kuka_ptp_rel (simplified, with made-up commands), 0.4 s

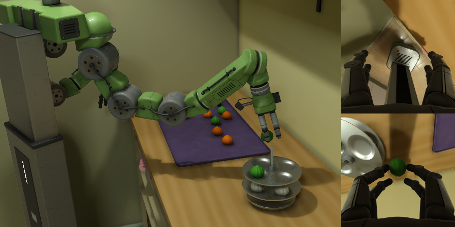R joints 52 29 42 58 119 152 19, 443 -645 1009, 19 -17 -97, 69 72 0, 35, tips 19 -26 147, 18 26 147, -18 21 145, -18 -22 145. L joints -1 -59 91 85 109 160 -142, 344 192 901, 0 0 -100, 31 -95 0, 126, tips 18 74 147, 18 -74 147, -18 -74 147, -18 74 147. Torso joints 671. Base. Camera -632 -1531 1663, 55 74 -38, 78 -62 -6

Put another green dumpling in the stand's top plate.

R: PTP_REL {A1 7.56, A2 16.55, A3 -13.57, A4 -8.13, A5 10.44, A6 -10.64, A7 1.61}
R: GRIP(20.6)
L: PTP_REL {A1 0.10, A2 0.01, A3 0.00, A4 -0.02, A5 0.04, A6 -0.02, A7 -0.07}
